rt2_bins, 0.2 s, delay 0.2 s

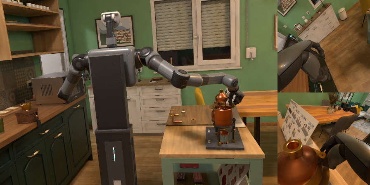R 177 -756 1005, 35 21 -91, 52 -85 0, 21, tips 16 28 124, 25 67 125, 6 64 124, -13 41 58. L 521 352 1167, 0 0 -100, -100 9 0, 17, tips 17 -23 108, 26 -69 109, 6 -44 75, -13 -40 67. Base. Camera -1575 -388 1464, 97 14 -20, 13 -99 -8

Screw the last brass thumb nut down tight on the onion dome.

0 129 128 128 118 137 195 184 128 127 128 128 128 128 128 128 128 128 128 128 128 128 128 128 128 128 210 128 128 128 128 128 128 128 128 128 128 128 128 128 128 128
